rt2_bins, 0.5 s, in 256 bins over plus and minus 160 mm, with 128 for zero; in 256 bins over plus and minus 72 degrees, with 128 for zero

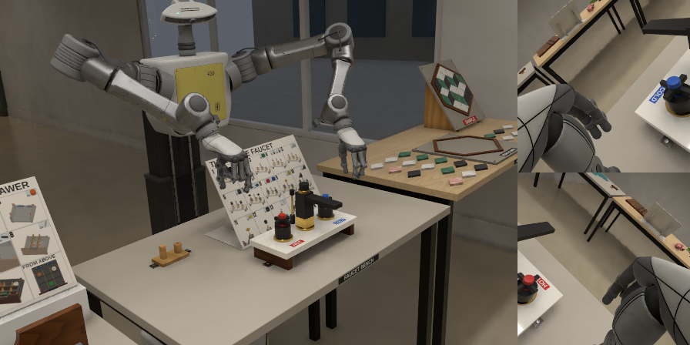R 641 -288 262, 0 0 -100, 97 25 0, 38, tips 12 13 134, 16 88 136, 7 47 80, -11 44 71. L 640 214 172, 0 0 -100, -97 26 0, 46, tips 14 -20 134, 26 -82 136, 7 -82 135, -11 -44 71. Base. Camera 1692 -1122 717, -72 63 -30, 67 74 -6

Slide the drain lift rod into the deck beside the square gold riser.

1 128 128 128 128 128 128 161 128 128 128 128 128 128 128 128 128 128 128 128 128 128 128 128 128 128 141 128 128 128 128 128 128 128 128 128 128 128 128 128 128 128
